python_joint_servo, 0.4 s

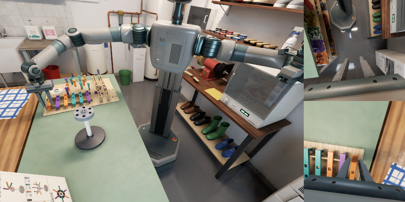R joints 75 67 -97 64 94 -69 129, 570 -672 942, -1 0 -100, 74 -67 -1, 34. L joints 101 93 -74 119 -77 114 -107, 362 552 1273, -1 1 -100, -70 71 1, 44. Torso joints 863. Base. Camera 1021 192 1595, -76 -23 -60, -36 93 10
right.servo_j([1.308, 1.174, -1.698, 1.123, 1.644, -1.198, 2.252])
right.gripper.move(0.034)
left.servo_j([1.771, 1.622, -1.296, 2.074, -1.339, 1.996, -1.860])
left.gripper.move(0.044)
torso.move(0.863)
base.move(0.000, 0.000, 0.000)

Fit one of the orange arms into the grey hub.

right.servo_j([1.282, 1.163, -1.695, 1.103, 1.648, -1.172, 2.243])
